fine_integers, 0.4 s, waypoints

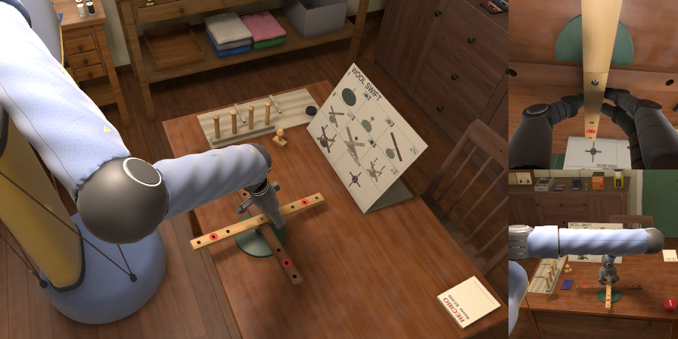R 636 -475 843, 31 8 -95, -16 99 3, 24, tips 0 -23 176, 15 23 177, -15 23 177. Base. Camera 338 -1143 1917, 21 61 -77, 95 -32 1
63563,-47543,84342,-2204,28163,756,2358,0,-2330,17560,1517,2274,17749,-1517,2283,17735,0,0,0

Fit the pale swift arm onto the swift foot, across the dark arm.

63462,-47464,84110,-2231,28052,621,863,0,322,16374,1517,-17,16883,-1517,218,16953,0,1,3
